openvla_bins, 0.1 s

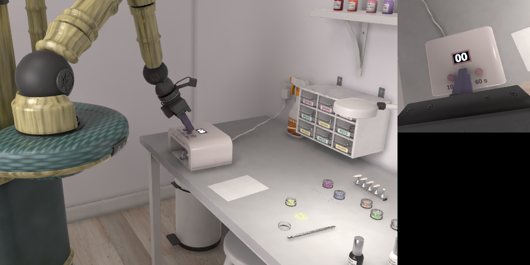R -30 -17 1378, 45 74 50, 42 31 -85, 0. Camera 567, 1 -94 -34

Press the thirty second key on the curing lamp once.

128 129 129 128 128 128 0
